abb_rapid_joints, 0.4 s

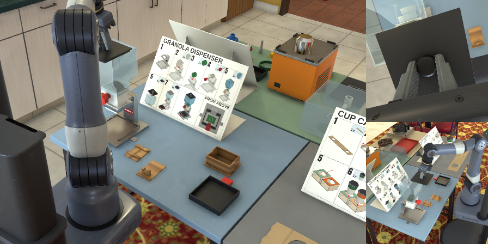R joints -38 8 74 -11 87 44, 400 212 408, 26 -4 -96, -12 -99 1, 27. Torso joints 429. Base. Camera -583 -626 991, 72 39 -57, 50 -86 4
MoveAbsJ [-38.0,7.9,74.4,-11.1,87.1,44.2], vmax, fine, tool0;
g_MoveTo 26.9;
Set_torso [428.7];
Set_base [0.0,0.0,0.0];

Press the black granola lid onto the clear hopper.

MoveAbsJ [-36.5,15.6,66.5,-10.9,89.7,42.8], vmax, fine, tool0;
g_MoveTo 0.4;
Set_base [0.1,0.2,0.0];
